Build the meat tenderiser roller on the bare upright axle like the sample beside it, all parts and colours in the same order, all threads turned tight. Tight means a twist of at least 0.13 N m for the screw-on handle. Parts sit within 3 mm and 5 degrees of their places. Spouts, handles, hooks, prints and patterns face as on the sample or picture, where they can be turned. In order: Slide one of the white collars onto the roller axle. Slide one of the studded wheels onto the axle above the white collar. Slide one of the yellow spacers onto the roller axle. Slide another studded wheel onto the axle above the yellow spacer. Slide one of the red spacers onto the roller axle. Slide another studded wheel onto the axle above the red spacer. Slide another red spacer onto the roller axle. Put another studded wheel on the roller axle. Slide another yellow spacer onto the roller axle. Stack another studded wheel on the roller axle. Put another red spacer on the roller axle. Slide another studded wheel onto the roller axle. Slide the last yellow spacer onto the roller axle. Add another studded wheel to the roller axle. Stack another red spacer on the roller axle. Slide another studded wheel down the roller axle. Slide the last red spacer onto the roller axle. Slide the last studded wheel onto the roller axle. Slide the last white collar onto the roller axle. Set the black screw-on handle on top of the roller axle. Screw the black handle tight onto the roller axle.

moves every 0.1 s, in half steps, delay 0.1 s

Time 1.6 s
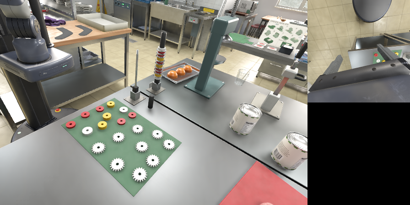C537 R369549376500600501548499588110e351474457

hold
B504499500
B515495500
B529490500
B542486500
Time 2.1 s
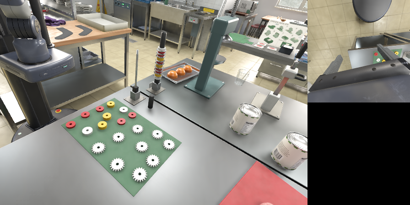C537 R373549372501600500548499588110e356474452

B550484500
B555483500
B553483500
B548484500
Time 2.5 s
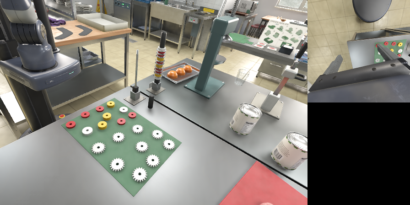C537 R392549352500600501548499588110e372474435

B540487500
B528491500
B514495500
hold
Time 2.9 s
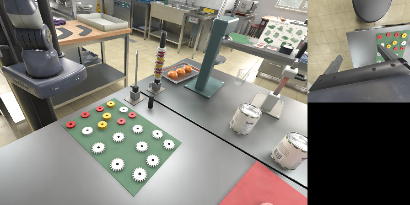C537 R400549344500600501548499588110e381474425

hold
hold
hold
hold
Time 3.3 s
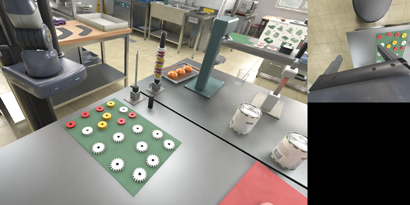C537 R399549344500600501548499588110e381474425

hold
R512506511500500500497
R526512523500502500479
R544520539502512503500
R556526548502522506477
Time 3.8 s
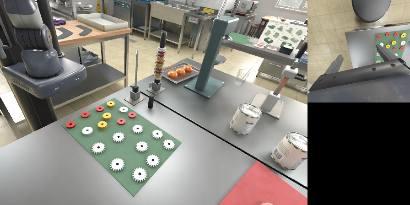C537 R403551347500600501550499587097e382474427

R551526544505530509500
R540520537507534509486
R532516528509536508500
R530514525508536507492
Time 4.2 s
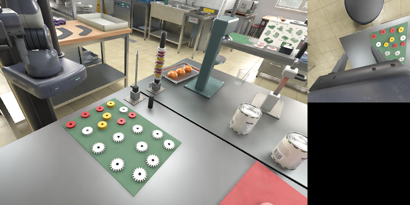C537 R413556356494600506568500573069e385474427

R529512523508536507500
R527512524511536507491
R529512523511536504500
R527512522511536504495
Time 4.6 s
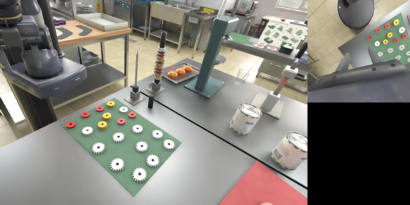C537 R420559362491598515586500552053e388475424

R529512523511536504500
R529512523511536504500
R527512522512536503500
R527512522511536501500
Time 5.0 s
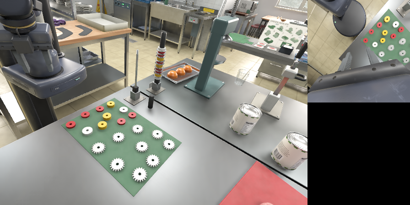C537 R426561367493597525596500526048e391476420

R527512522511536501500
R529512523513536500500
R527512522512536498500
R527512522512536498500
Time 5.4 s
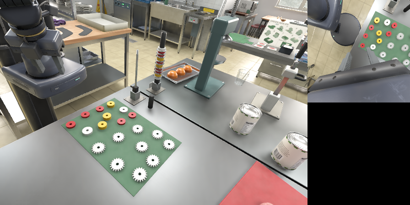C537 R433564371500594535600500499048e392477418

R527512522513536497500
R529512520512534496500
R527510522512536496500
R526510520512536496500
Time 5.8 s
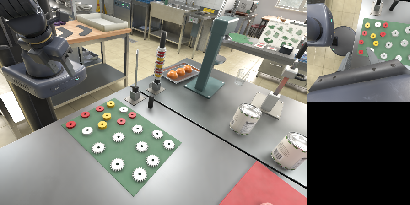C537 R440567376514590542595500469048e393478417

R526512520511536494500
R529512520511536494500
R527510522511536494500
R526510520509536493500
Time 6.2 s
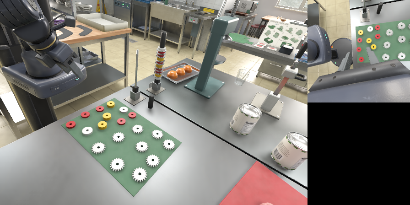C537 R445570380527586544585500447048e392477418

R525510518508536491500
R528512519508536491500
R528512519508534491500
R526510520507534489500
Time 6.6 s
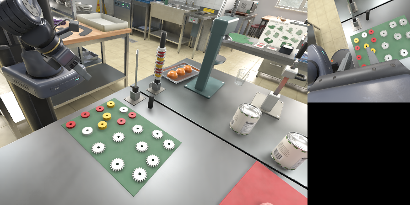C537 R451572384543581540568500426048e390476421

R526510520507536489500
R527512522507536489500
R533514525506536488500
R539518530504534489500
